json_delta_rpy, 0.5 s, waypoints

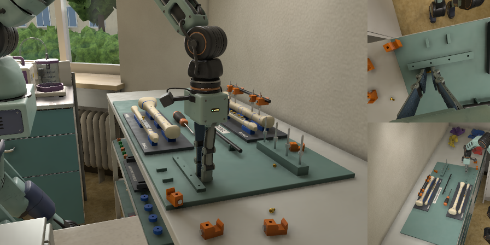R 463 -283 33, 0 0 -100, -4 100 0, 16. Base. Camera 190 -914 357, 32 90 -29, 94 -34 0

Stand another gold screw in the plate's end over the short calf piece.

{"arm": {"position": {"x": 5.3, "y": 30.2, "z": 27.3}, "rotation": {"roll": 0.0, "pitch": 0.0, "yaw": 4.9}, "grip": 0.09}, "base": {"forward": 0.3, "left": 0.3, "turn_left": 0.0}}
